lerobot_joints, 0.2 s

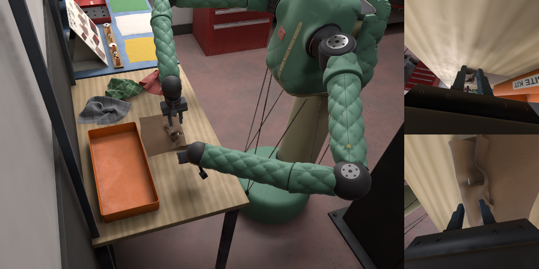R joints 90 21 -108 104 -90 72 -8, 672 66 902, -9 0 -100, 100 0 -9, 35. L joints 69 66 -89 111 109 -52 -59, 677 275 898, -1 -62 -78, 100 0 -1, 24. Torso joints 734. Base. Camera 966 1176 2011, -25 -65 -72, -95 31 5
{"right_j1.pos": 90.0, "right_j2.pos": 21.1, "right_j3.pos": -108.4, "right_j4.pos": 103.7, "right_j5.pos": -89.8, "right_j6.pos": 72.4, "right_j7.pos": -8.2, "right_grip.pos": 32, "left_j1.pos": 69.4, "left_j2.pos": 66.2, "left_j3.pos": -88.9, "left_j4.pos": 110.5, "left_j5.pos": 108.8, "left_j6.pos": -51.9, "left_j7.pos": -59.5, "left_grip.pos": 22, "t1.pos": 734.2, "forward.pos": 0.0, "left.pos": 0.0, "turn_left.pos": 0.0}

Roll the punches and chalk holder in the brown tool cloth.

{"right_j1.pos": 90.6, "right_j2.pos": 21.1, "right_j3.pos": -109.6, "right_j4.pos": 106.5, "right_j5.pos": -94.7, "right_j6.pos": 71.1, "right_j7.pos": -4.1, "right_grip.pos": 32, "left_j1.pos": 69.3, "left_j2.pos": 66.2, "left_j3.pos": -88.9, "left_j4.pos": 110.5, "left_j5.pos": 108.8, "left_j6.pos": -51.9, "left_j7.pos": -59.5, "left_grip.pos": 22, "t1.pos": 734.3, "forward.pos": 0.0, "left.pos": 0.0, "turn_left.pos": 0.0}
